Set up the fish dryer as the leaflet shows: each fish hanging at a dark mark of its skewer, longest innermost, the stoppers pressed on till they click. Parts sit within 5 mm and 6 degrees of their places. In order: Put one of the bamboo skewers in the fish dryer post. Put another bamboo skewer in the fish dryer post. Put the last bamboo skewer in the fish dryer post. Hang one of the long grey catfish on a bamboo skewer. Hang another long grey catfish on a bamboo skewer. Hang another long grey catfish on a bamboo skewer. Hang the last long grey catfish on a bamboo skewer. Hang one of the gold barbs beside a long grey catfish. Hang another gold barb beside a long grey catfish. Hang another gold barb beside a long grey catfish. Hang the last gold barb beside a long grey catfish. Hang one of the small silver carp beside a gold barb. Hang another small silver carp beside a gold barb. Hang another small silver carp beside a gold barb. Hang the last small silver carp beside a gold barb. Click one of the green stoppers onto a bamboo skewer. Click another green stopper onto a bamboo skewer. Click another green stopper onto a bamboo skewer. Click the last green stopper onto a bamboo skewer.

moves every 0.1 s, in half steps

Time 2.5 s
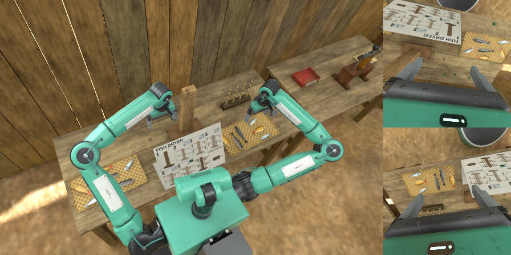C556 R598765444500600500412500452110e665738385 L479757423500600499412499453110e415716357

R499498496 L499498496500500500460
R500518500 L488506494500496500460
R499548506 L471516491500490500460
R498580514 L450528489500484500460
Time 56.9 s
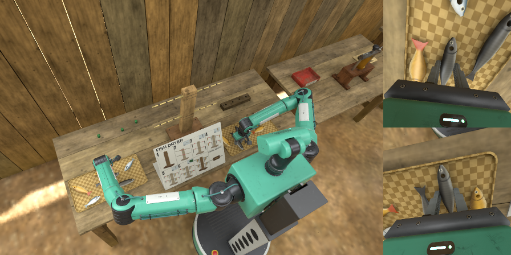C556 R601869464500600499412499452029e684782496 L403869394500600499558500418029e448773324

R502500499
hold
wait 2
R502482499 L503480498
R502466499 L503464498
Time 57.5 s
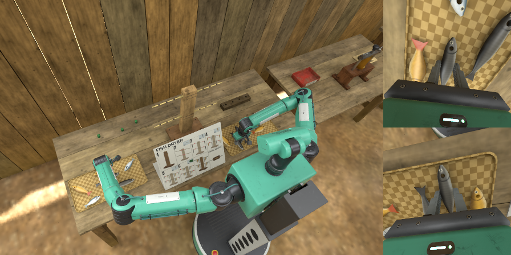C556 R601869464500600499412499452028e684781496 L403869394500600499557499418028e448773324

R502456499 L503454500e502486493
R502456499498502501500 L503454500502500499500e502486496
R496458505496510508500 L510456507506502491500
R493462510490518517500 L519458513508502484500
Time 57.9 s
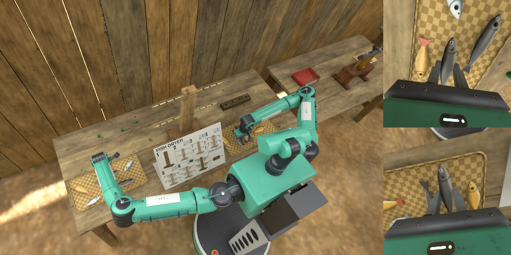C556 R601859465498600498411497455028e686777495 L403860394502600501557500418028e449770321

R486458515487524522500 L528454522511502477500
R486456518485526523500 L532452524512502476500
R484454519482528523500e546488481 L532452526514502475500
R483454520479528523500 L533452528514502475500e500494507
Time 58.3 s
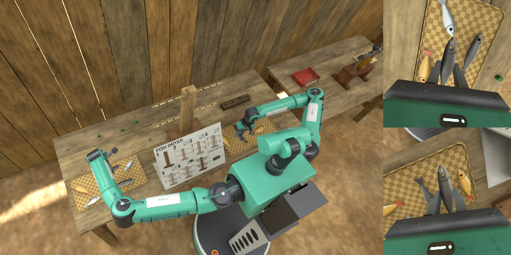C556 R597850468481598489406478473028e697775491 L409851399519598510556497417028e449770320

R481452521479528523500 L536450528514502475500
R481452521479528523500 L537448530514502475500
R484454522478526521500 L537452530516502474500
R482452523475526520500 L538452532516502474500
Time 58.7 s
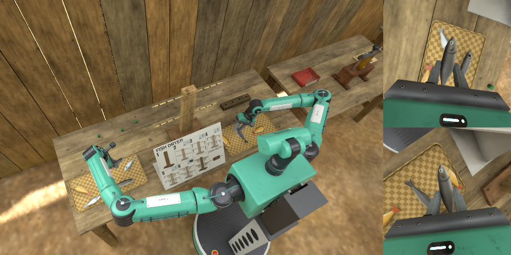C556 R593841473463591480408462497028e705774487 L416841406536591519554496416028e449769322

R480452524474526519500 L539452533514502475500
R482454526474524519500 L539450533514502475500
R482454526474524519500 L540450535514502475500
R480452527471524518500 L542450534514502475500
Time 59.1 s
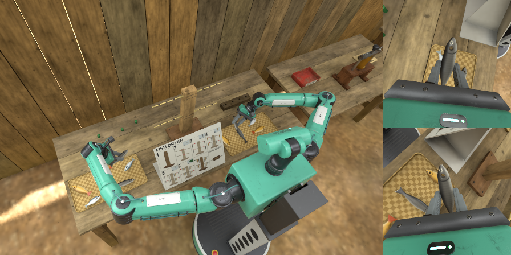C556 R589831478448581472415452521028e710775485 L423831413552581527552495415028e448769324

R480450527470522517500 L543450535514502475500
R480452527470520517500 L543450535516502474500
R481452529467520516500 L543450538516500474500e499496518
R480450530467518516500 L542450537514500475500
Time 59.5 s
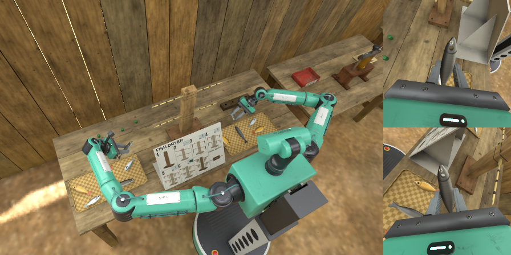C556 R584821485434567465426451545028e711777484 L432821421566566535550495414028e448769326

R480450530467518516500 L543450538515502477500
R480450530466516515500 L543450538517502475500
R481452531466516515500 L543450538517500475500
R481450531466514515500e486510508 L543450538514500475500
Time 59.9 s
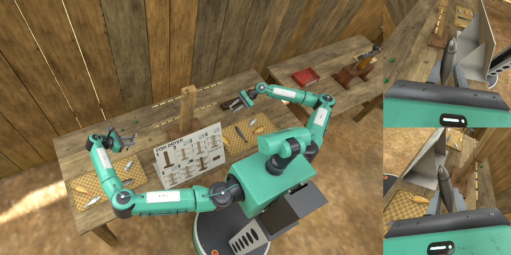C556 R580812491425552459436456562028e710779484 L439812428576552540549496413028e448769329

R481450531463514514500e484508509 L546448539516502474500
R481448531463512514500 L544448540517502475500
R482450533462510513500 L544448540517500475500
R484448532462508513500 L543448538515500477500e499500523
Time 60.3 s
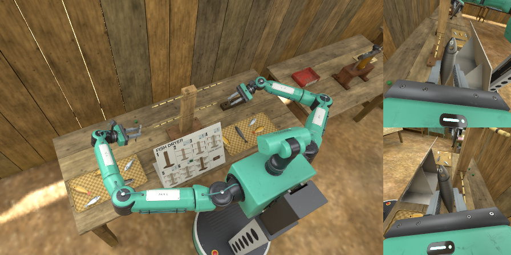C556 R575801498416531455447471580028e707781486 L449801438584531545548497412028e447770333

R484450532462508513500 L543448538514500475500e499500523
R482448533462506513500 L543446538516500474500e499504526
R482448533462504513500 L541448539517500475500
R484452532462504513500 L537452537515500477500
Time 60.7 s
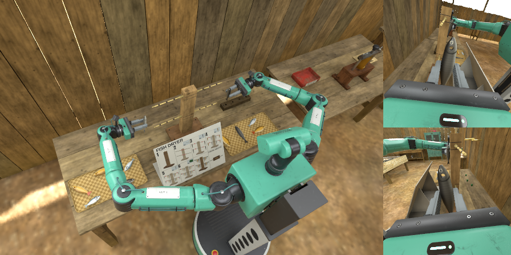C556 R571791506412511453452490587028e702785488 L457790447588510547547498412028e447771337

R488464521473502510500 L529462526511500482500
R495478511485500506500 L519476513507500490500
R500488503
hold
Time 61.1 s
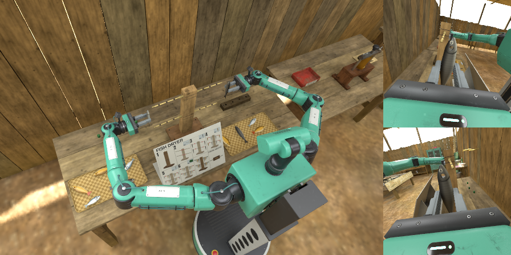C556 R569785509412500453453500588028e699787489 L461785451588500547547499412028e447772339

L502498499
hold
R498498501 L502498503
R481498511 L502498523
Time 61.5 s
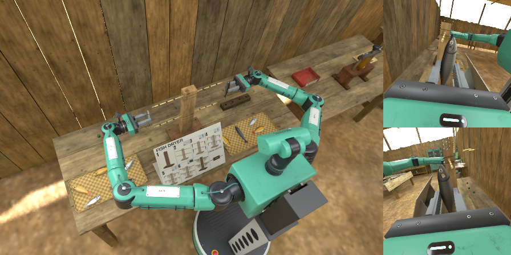C556 R568785510412500453453500588028e699787489 L461785451588500547547499412028e447772339

R464496522 L503498542
R461496514 L512498541
R472498498 L520498525
R477496482e485496506 L530496510500500500500
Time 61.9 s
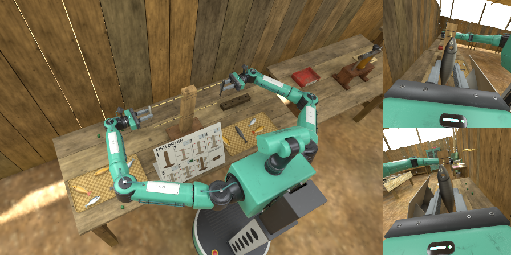C556 R561785512412500453453500588028e692787492 L463786459588500547547499412028e447772346

R473496477 L534496510e500496510
R464496474 L542496517e501496514
R456498473 L549498523e500498517
R449498471 L557498528e501500519
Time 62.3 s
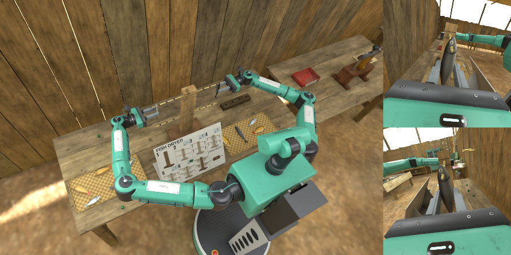C556 R554785507412500453453500588028e688786494 L471785462588500547547499412028e447772347

R444496467 L561496530e501500522
R442496465 L563496528e500500524
R440496465 L564496530e503500528
R440496465 L565494532e504498532
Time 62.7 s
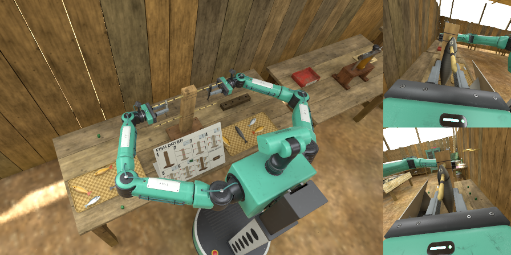C556 R540784499412500453453500588028e679787496 L485785470588500547547499412028e448771351

R441496466e469502505 L564496530e504498532
R453496473e456508507 L552496524
R467496479e466508505 L536496516
R485496489e481504501 L520496507
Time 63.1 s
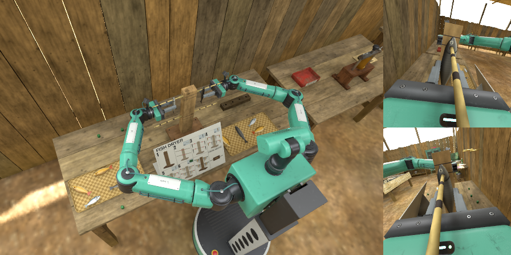C556 R531784495412500453453500588028e670787497 L493784474588500547547499412028e448771356

Re493502500
hold
hold
hold
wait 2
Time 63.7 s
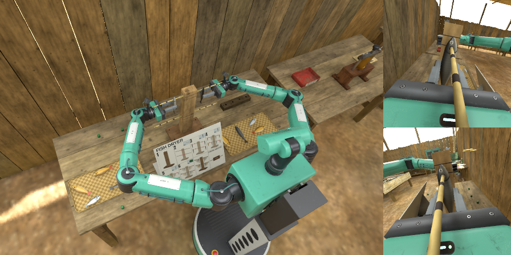C556 R531784494412500453453500588028e670787498 L494785474588500547547499412028e448771356

L500498497
hold
hold
hold
R502498499500500500515 L503498498500500500515
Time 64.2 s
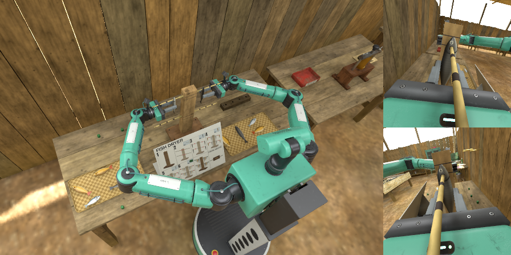C556 R531784494412500453453500588028e670787498 L494785474588500547547499412028e448771356

hold
hold
hold
R512498503 L491498494
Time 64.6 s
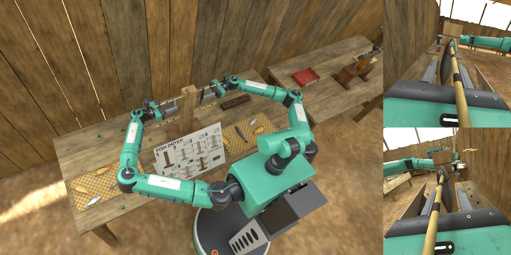C556 R530784494412500453453500588043e670787498 L494785474588500547547499412043e448771356

R532498514 L473498483
R556498526 L449498471
R573498536 L434498461
R581498540e558496488 L424498457
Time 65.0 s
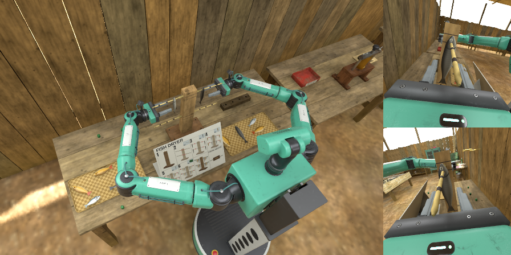C556 R540784499412501453453500588043e678788496 L485785469588500547547499412043e448772351

R582498541 L421496456
R572504531498500494500e528498494 L433502460498500504500e498494484
R555514514494500482500e534478492 L454514464495500514500
R542524499490502470500e531460495 L467524465491500521500
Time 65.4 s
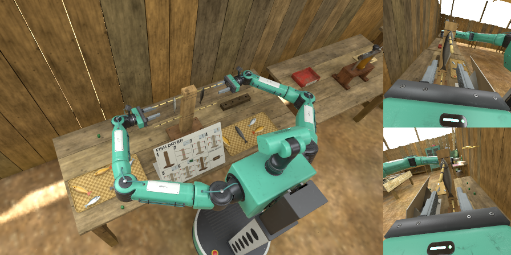C556 R554786506412505453453504588043e688785494 L471786461588504547547499412043e447771346

R540530493488504464500e531450495 L472530461488502524500
R539534492487504462505 L471532460487500527505
R540536491489506461500 L471536460487500527500
R540536491489508461500 L469536458487500527500e500484480
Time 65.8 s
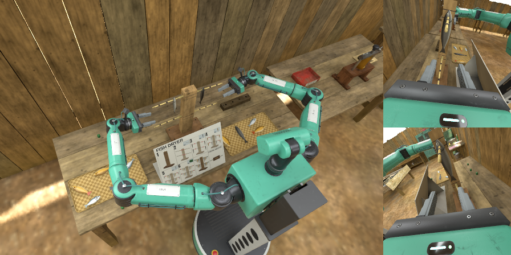C556 R561792505414521454458521588049e695775492 L465792454586522546547500412048e447769340

R542538489489508461500 L471540457487502527500e502484479
R541542488489510461500 L473540456487502527500e502486479
R539544486490512463500 L473542456489502525500
R539544486492512461500 L471542454489500525500
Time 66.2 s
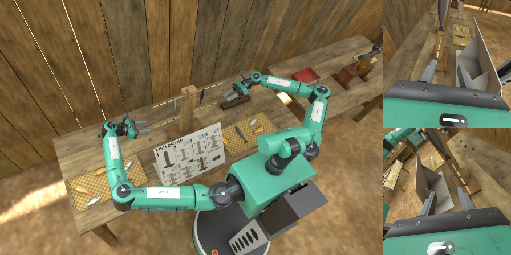C556 R569801503419541458473538588048e700767490 L459801445581541542546500411048e447766334

R539544486493512463500 L470542452487500527500
R538544484493514463500 L470544452487500527500
R537546483493518463500 L473546453487502527500
R537546483493518463500 L473546453487502527500
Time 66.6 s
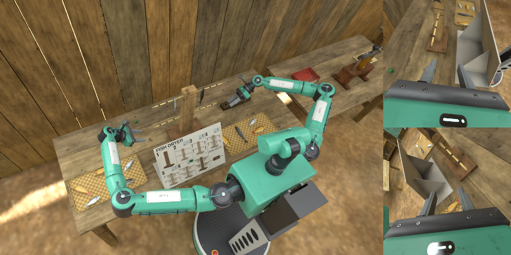C556 R578811500430561463497549587048e703761488 L451812434570561537546501411048e448766328

R539548482494518465500 L472546451487502527500
R537550480494520465500 L472548448487500527500
R537550480497522465500 L472548448487500527500
R535550480497522465500e487462499 L473548450487502527500
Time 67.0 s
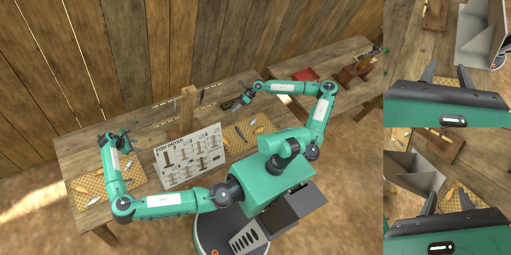C556 R584821497441574469518550585048e703755487 L446821425559574531545502411048e449767322

R535550480498522467500e488474501 L473548450487502527500
R535550480498524467500e491496504 L472550448487500527500
R536550481501524467500e496510505 L471548447486500525500
R535550480502526469500e493518508 L474548447486502525500
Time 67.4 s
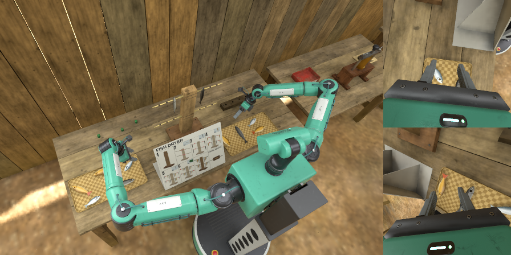C556 R592833492458588477546542578048e702752487 L439833413543588522544501410048e450768316

R532550479502526469500e485512511 L474550447487502527500
R530550480505528469500e479512513 L474550447487502527500
R530550480505528469500e473514514 L473550446486500525500
R532552479506528471500e481524514 L471550447486500525500
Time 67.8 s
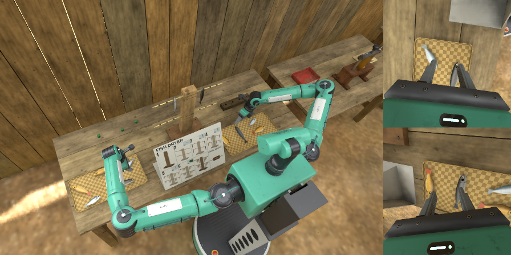C556 R599843488475596487568528568048e699755489 L433844402526596513542501409048e452770310

R530548483507528472500e472518516 L471548447487502527500
R529548482510528473500e459508518 L473548446487502527500
R527548483510530473500e457518519 L473548446487502527500
R523540483511526477500e467526516 L476542453489500523500
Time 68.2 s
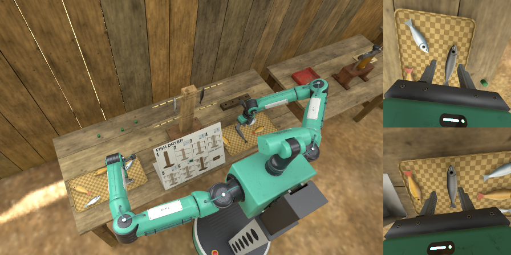C556 R604854485492600496584508553048e693759492 L427854391508600504541500409048e453772306

R517528490507518485500e478520511 L484526467492500516500
R511514495504508492500e485510506 L493512483
L500502493
hold
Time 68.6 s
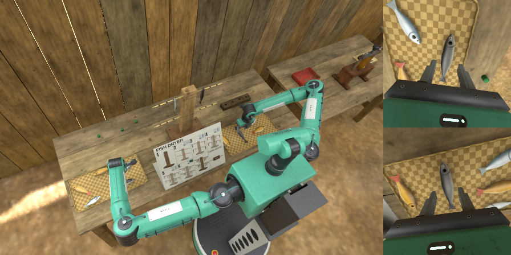C556 R606858483500600500589500546048e690762493 L425859387501600500541499409048e454773304

R502498499500500500500
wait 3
L503498500
hold
L503498500498500501500
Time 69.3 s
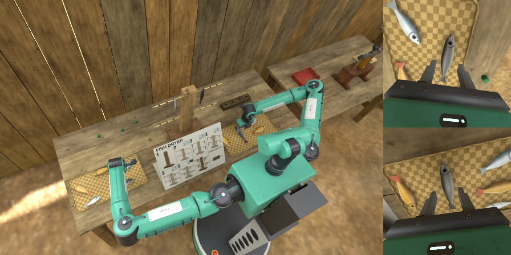C556 R606858483500600500589500546048e690761493 L425858387501600500541499409048e454773304

hold
hold
R504522499 L502520499
R506546498498500501500 L500542497
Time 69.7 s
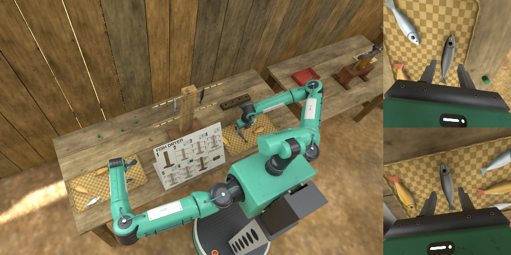C556 R606859483500600500589500546048e689762494 L425860387501600499541499409048e454773305

R504554499 L502550499
R503542500 L503540500501500502500
R502524499 L503524498
R502512499 L503510498
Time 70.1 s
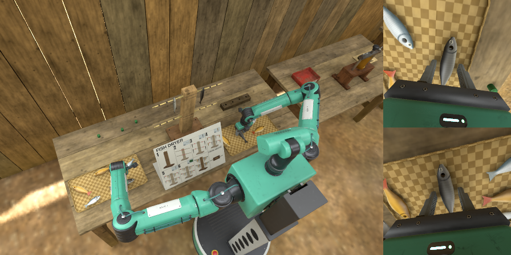C556 R607869483500600499589501546048e688767495 L425869387500600500541499409048e453773308

hold
hold
R502498499500500500478 L500498500500500500478
hold
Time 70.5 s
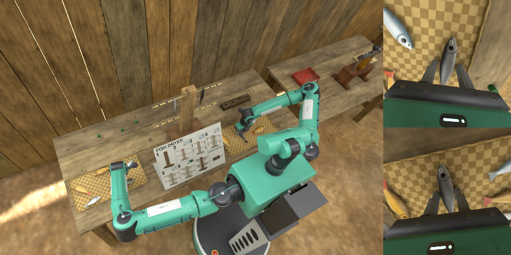C556 R607869483500600499589501546031e687768495 L425869387500600499541499409034e452773308

hold
hold
hold
hold
R503482500 L503480498
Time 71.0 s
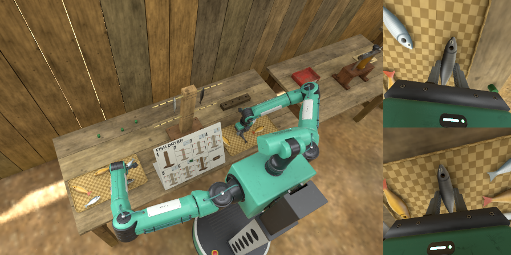C556 R607869483500600499589501546029e687768495 L425869387500600499541499409028e452773308

R503466500e508478497 L503462498
R502456499e505472496 L502454499
R502458499500498500500 L503456500502500499500
R497468500496490508500 L506464508504500492500
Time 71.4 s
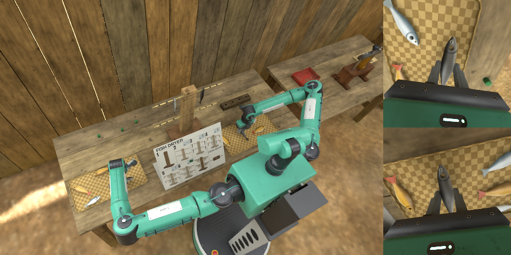C556 R607861483499600499588501547029e689763494 L425862387501600500541500409028e453773305

R494480502492482516500 L511474515508500484500
R491486504490476524500 L514476522512500479500
R488486504490472527500 L516476525514500475500
R486484505491472529500 L518476529513498473500
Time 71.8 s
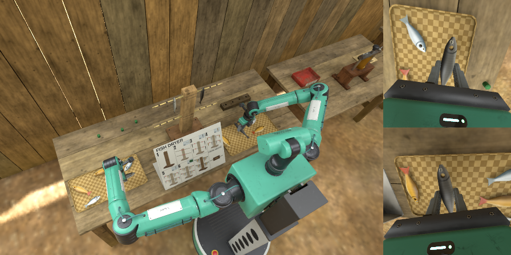C556 R604857484483598491577519561029e697764491 L427856392517598509542501409028e453772306

R485484506491472529500 L518476531513498473500
R481484509494472529500 L519478533514500475500
R483484510495472531500 L520478535514500475500
R480482510496472532500 L520478537514498475500
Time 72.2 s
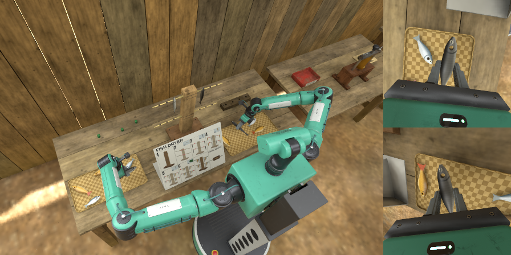C556 R600854486466592481557536574029e704768488 L431852399535592518543502410028e452772309

R481482511498474531500 L521478539514498475500
R479484513498474531500 L521480539511498475500
R478482514499476533500 L522480543511500475500
R478482514500476534500 L523480545514500475500
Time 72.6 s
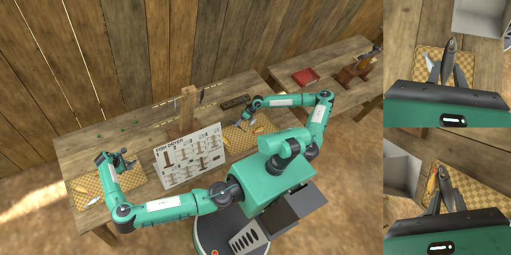C556 R595851489450582473534547581029e708773486 L435848408551582526544501410028e450772316

R478482514503476535500 L523480545514498475500
R476482515503478535500 L523482545513498473500
R476482515503480535500 L524482550513500473500e491504549
R476482518506480535500 L524482550514500475500e492504550
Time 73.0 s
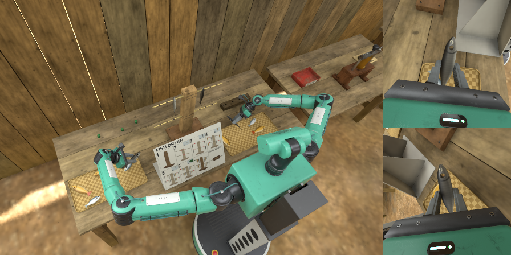C556 R590848492438571466511551585029e709779485 L439845417563570533545501411028e448773324

R476480518507480537500 L522480551514498475500
R476480518507482537500 L524482550512498476500
R474480519507484537500 L525482551513500473500
R474480519510484537500 L525482554513500473500
